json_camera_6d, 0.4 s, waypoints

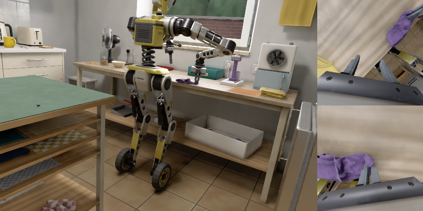R 299 -181 1882, -11 95 29, 95 19 -24, 7. L 104 -367 2010, 7 98 19, -4 19 -98, 58. Base. Camera 1121, 8 -96 -28
{"right": {"position": [0.299, -0.181, 1.882], "rotation": [0.281, -0.247, 0.927, 0.953, 0.187, -0.239], "gripper": 0.007}, "left": {"position": [0.104, -0.367, 2.010], "rotation": [0.997, -0.059, -0.049, -0.037, 0.189, -0.981], "gripper": 0.058}, "base": [0.000, 0.000, 0.000]}

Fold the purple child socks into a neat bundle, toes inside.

{"right": {"position": [0.298, -0.183, 1.881], "rotation": [0.281, -0.246, 0.928, 0.954, 0.180, -0.242], "gripper": 0.004}, "left": {"position": [0.104, -0.367, 2.010], "rotation": [0.997, -0.059, -0.049, -0.037, 0.189, -0.981], "gripper": 0.058}, "base": [0.000, 0.000, 0.000]}
